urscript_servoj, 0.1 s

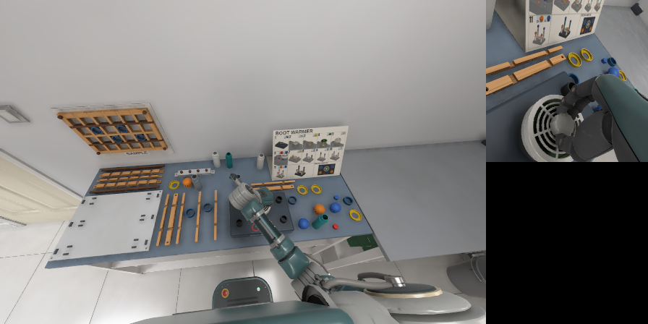R joints 6 8 -32 100 -29 -103 90, 441 -118 134, 0 -1 -100, 43 -90 1, 22, tips 11 28 124, 25 64 125, 5 66 125, -10 43 56, -22 42 51. Torso joints 902. Base. Camera 130 -8 837, 62 -6 -78, -9 -100 0
servoj([0.1014, 0.1329, -0.5554, 1.7482, -0.4985, -1.8043, 1.5639])
rq_move(196)
set_thumb([0.011, 0.028, 0.124])
set_index([0.025, 0.064, 0.125])
set_middle([0.005, 0.066, 0.125])
set_ring([-0.010, 0.043, 0.056])
set_little([-0.022, 0.042, 0.051])
set_torso([0.902])
set_base([0.000, 0.000, 0.0000])

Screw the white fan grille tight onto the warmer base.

servoj([0.1001, 0.1327, -0.5517, 1.7513, -0.4970, -1.8145, 1.5611])
rq_move(199)
set_thumb([0.010, 0.027, 0.124])
set_middle([0.005, 0.067, 0.125])
set_little([-0.021, 0.042, 0.050])
set_base([0.000, 0.000, 0.0001])
